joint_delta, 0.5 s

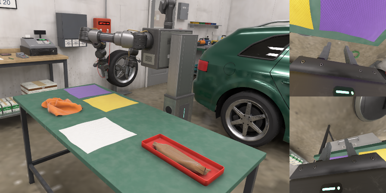R joints 93 9 -109 92 -59 2 83, 526 -21 927, 4 21 -98, -100 1 -3, 43. L joints 94 38 -111 101 -59 4 62, 528 235 926, 3 -21 -98, 100 0 3, 42. Torso joints 783. Base. Camera -1121 1257 1389, 70 -64 -31, -66 -75 5

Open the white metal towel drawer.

R464530484524573449382500 L500499500499500501500500
